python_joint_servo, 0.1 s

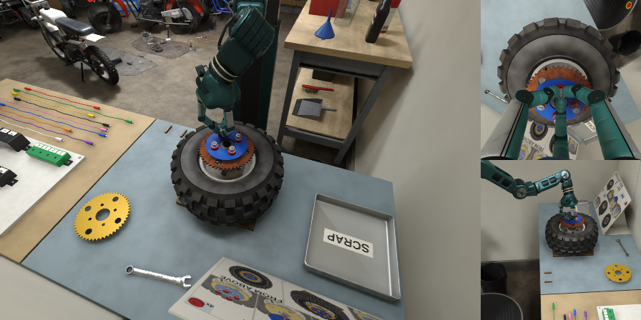R joints -12 40 63 -40 -98 -100, 592 36 220, -1 0 -100, -25 97 0, 7, tips 0 -11 152, 10 6 151, -11 6 151. Torso joints 835. Base. Camera 1006 175 615, -63 -13 -77, -22 98 1
arm.servo_j([-0.206, 0.691, 1.099, -0.703, -1.719, -1.748])
arm.gripper.move(0.007)
arm.move_thumb(0.000, -0.011, 0.152)
arm.move_index(0.010, 0.006, 0.151)
arm.move_middle(-0.011, 0.006, 0.151)
torso.move(0.835)
base.move(0.000, 0.000, 0.000)

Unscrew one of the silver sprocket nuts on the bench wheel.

arm.servo_j([-0.187, 0.572, 1.324, -0.580, -1.507, -2.187])
arm.gripper.move(0.004)
arm.move_thumb(0.000, 0.007, 0.141)
arm.move_index(-0.011, -0.006, 0.136)
arm.move_middle(0.009, -0.006, 0.137)
